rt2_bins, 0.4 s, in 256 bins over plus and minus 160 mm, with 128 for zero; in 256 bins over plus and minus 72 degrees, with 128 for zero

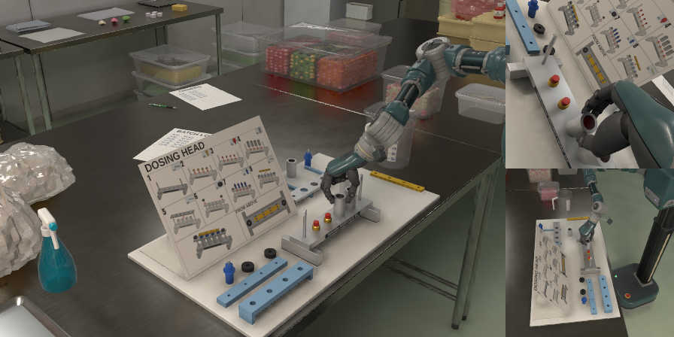R 478 -14 113, -1 1 -100, 94 34 0, 25, tips 16 25 124, 24 66 125, 7 65 125, -10 43 56, -22 42 51. Base. Camera 63 1232 861, 43 -78 -45, -88 -47 -1

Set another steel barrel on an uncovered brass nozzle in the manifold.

0 128 128 128 128 128 128 132 127 112 129 128 141 129 128 142 129 128 128 130 128 127 130 128 128 128
